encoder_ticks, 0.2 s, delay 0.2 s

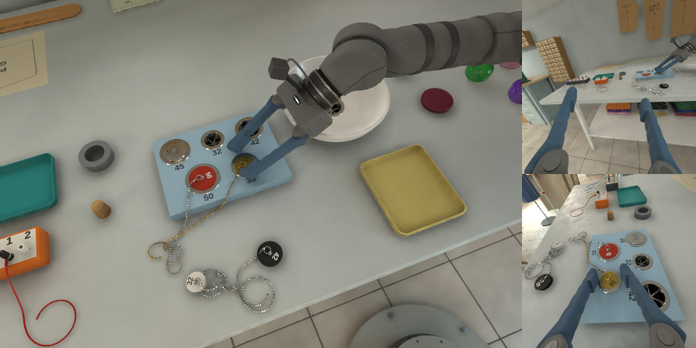R joints 26 49 -34 106 -133 52 -21, 618 -207 42, 62 53 -58, 64 -76 0, 45. L joints -27 53 17 120 135 -30 94, 489 322 147, 77 -64 -7, -61 -70 -35, 124. Camera 472 110 572, 18 -47 -86, -96 -28 -4
2349,2604,1665,3259,537,2645,1805,45,1738,2650,2237,3413,3585,1702,3115,124

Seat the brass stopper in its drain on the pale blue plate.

2355,2608,1666,3269,534,2656,1813,16,1738,2650,2237,3413,3585,1702,3115,124
